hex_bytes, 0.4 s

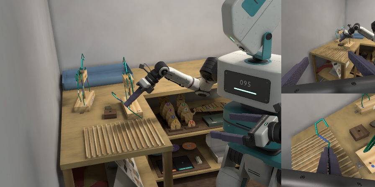R -119 679 1566, -74 67 -7, 29 40 87, 3. L 254 551 1027, -74 15 65, 65 -8 76, 128. Base. Camera 1639, -3 37 93, 100 7 0

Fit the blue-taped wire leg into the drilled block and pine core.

8618AC661A27ADB7D9FFE800800800800800800000800800800
